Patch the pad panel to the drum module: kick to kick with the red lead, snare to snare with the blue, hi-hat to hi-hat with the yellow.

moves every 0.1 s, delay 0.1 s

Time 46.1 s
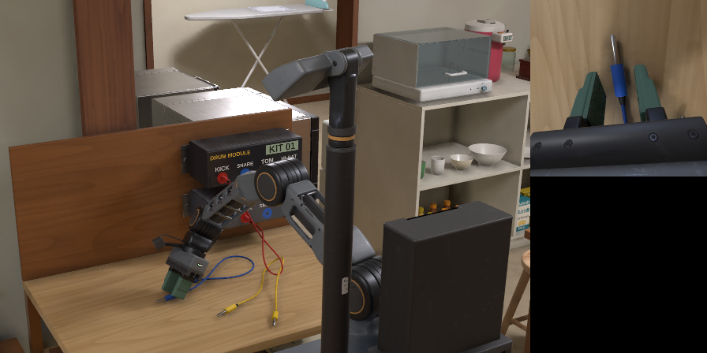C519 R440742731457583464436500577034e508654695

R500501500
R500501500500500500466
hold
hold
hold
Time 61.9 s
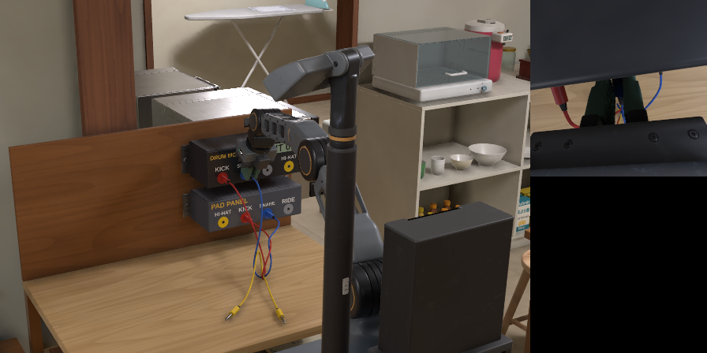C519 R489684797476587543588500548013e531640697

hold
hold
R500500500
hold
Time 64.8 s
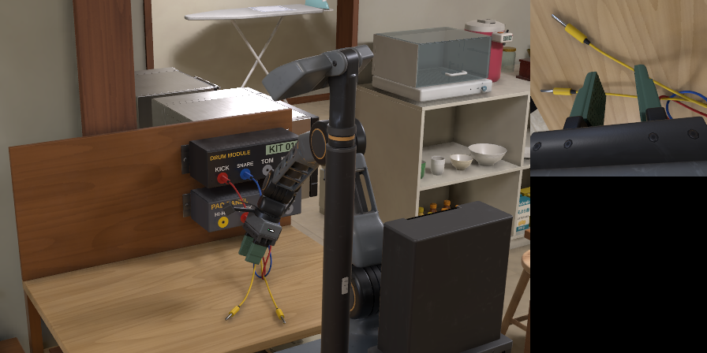C519 R489720731463591482455500589035e537625678

R498527473500478498500
R499519480500484499500
R500511489500491500500
hold
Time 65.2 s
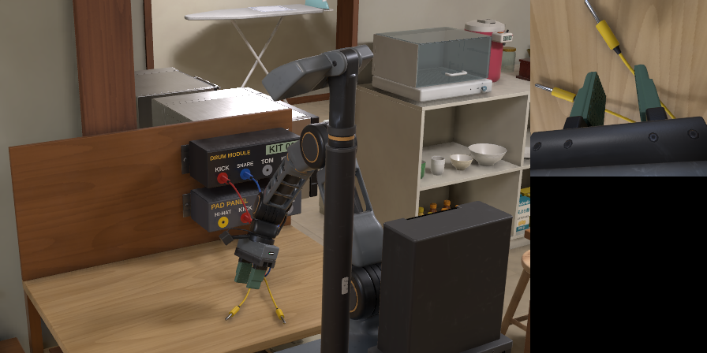C519 R488731720472592472431501573035e532627680

R500500500
hold
R499500500500500500507
R495503496498500502500
R490506491496501505500
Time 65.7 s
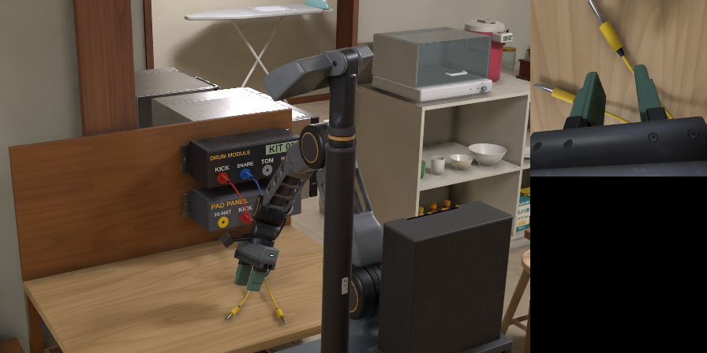C519 R488731720472592472430500572035e532627680

R486510487494501507500
R485513486493501508500
R487516488493501507500
R492516492496501504500
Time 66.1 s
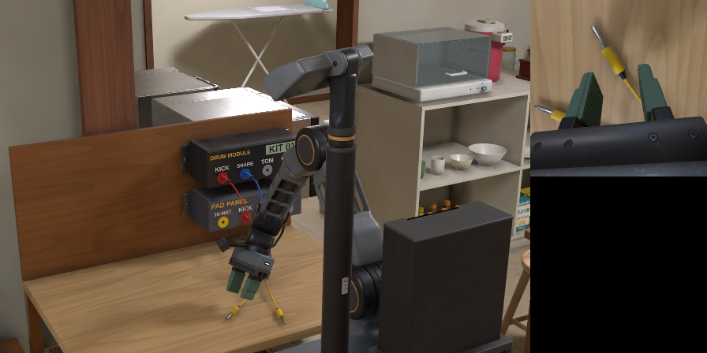C519 R482735715463586466431500572042e529630683

R496513496498501502500
R498510498
hold
R500502500
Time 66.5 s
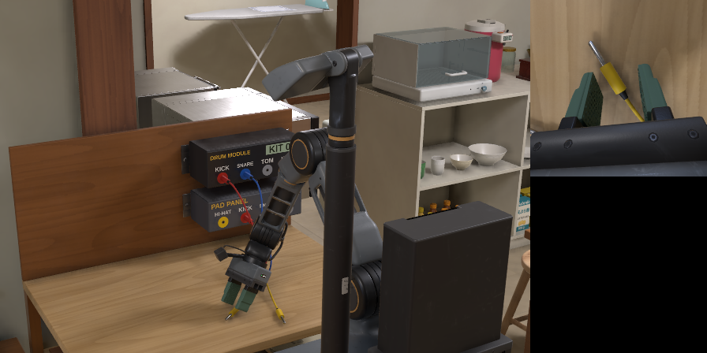C519 R480741713459583462432500573042e527633687

R500500500500500500460
hold
hold
hold
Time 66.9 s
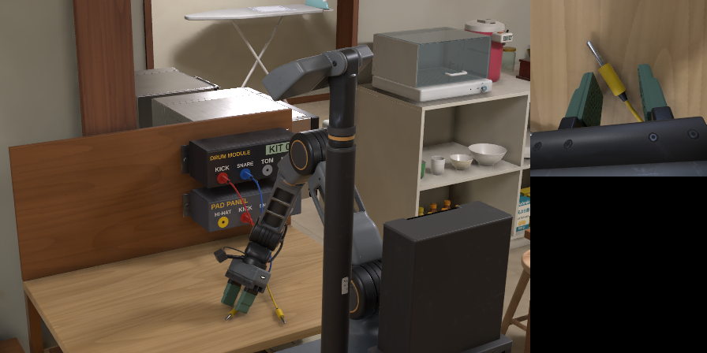C519 R480742713459583462432500573042e527633687

hold
hold
hold
hold
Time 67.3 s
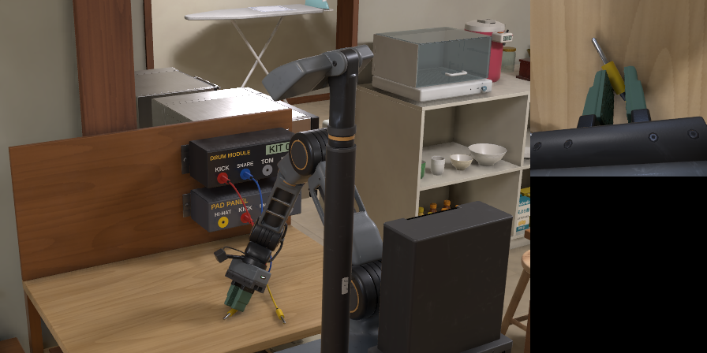C519 R480742713459583462432500573014e527633687

hold
hold
hold
hold
R499490507501505500500
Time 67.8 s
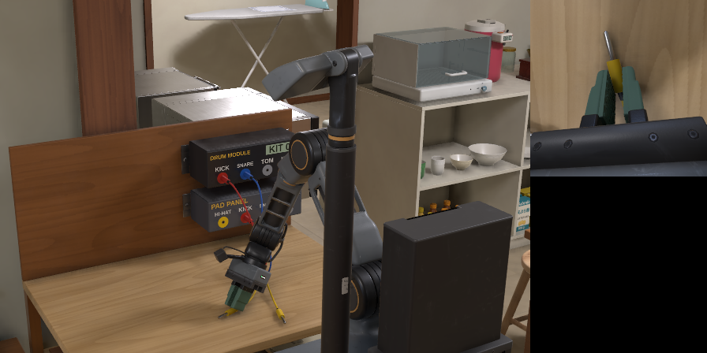C519 R480742713459583462432500573013e527633687

R497480516503512500500
R495473528506521500500
R493472537508529499500
R492472544508535498500
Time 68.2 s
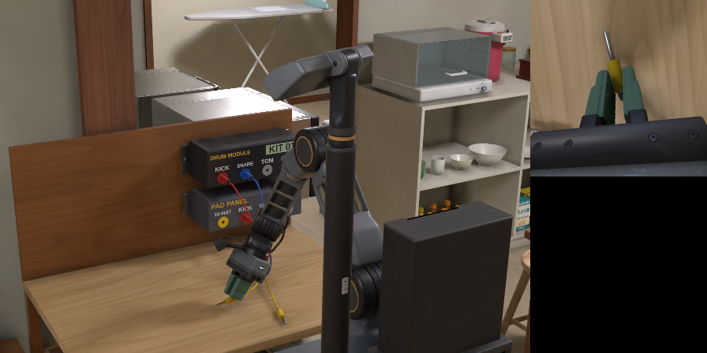C519 R479735719454585473445497584013e530630683

R493474546508536497500
R494477544508534497500
R496481538508530496500
R497485533507527496500
